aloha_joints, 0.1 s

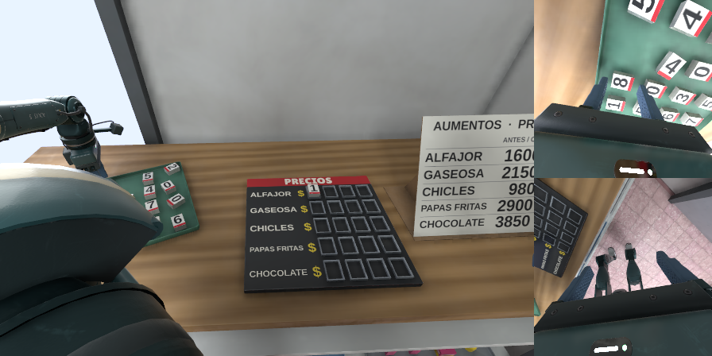R joints 112 38 -91 109 -69 96 -108, 396 -129 273, 0 0 -100, 0 -100 0, 110. L joints 75 98 -100 57 -74 70 -68, 216 750 44, 0 0 -100, -41 -91 0, 52. Torso joints 421. Base. Head 40 40. Camera 94 55 509, 59 49 -64, 64 -77 0
[1.307, 1.717, -1.753, 1.003, -1.287, 1.218, -1.191, 0.47, 1.953, 0.672, -1.583, 1.911, -1.211, 1.681, -1.883, 1.00, 0.421, 0.000, 0.000, 0.000, 0.699, 0.700]

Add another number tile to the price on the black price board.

[1.289, 1.698, -1.792, 0.986, -1.246, 1.176, -1.204, 0.47, 1.953, 0.672, -1.583, 1.911, -1.211, 1.681, -1.882, 1.00, 0.421, 0.000, 0.000, 0.000, 0.699, 0.700]
